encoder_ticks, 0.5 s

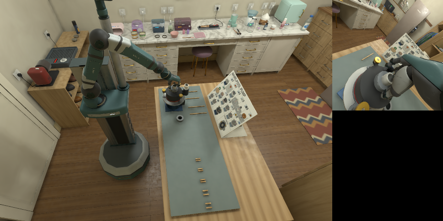R joints -97 20 114 10 0, -21 541 1089, 0 0 -100, -12 99 0, 34, tips 0 13 125, 31 79 126, 6 44 70. Torso joints 720. Base. Camera 852 393 1921, -62 6 -78, 11 99 0
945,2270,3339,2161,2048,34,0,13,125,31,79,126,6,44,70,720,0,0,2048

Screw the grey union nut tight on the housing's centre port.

945,2271,3339,2161,2048,6,6,32,125,29,57,122,6,44,69,720,0,0,2048
